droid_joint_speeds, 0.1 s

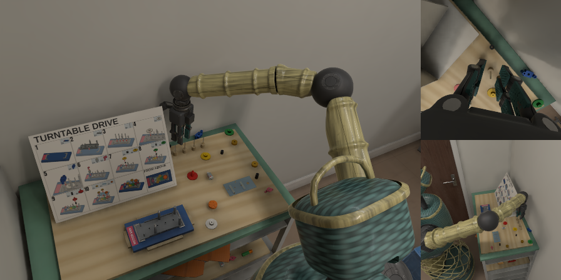R joints 122 13 53 83 -53 -69 19, 820 36 102, 0 0 -100, 55 -84 0, 31. Torso joints 483. Camera -80 359 1059, 63 -32 -71, -37 -92 8

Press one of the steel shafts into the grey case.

[-0.05, -0.02, -0.06, 0.01, -0.03, 0.10, 0.00, 0.87, 0.001]
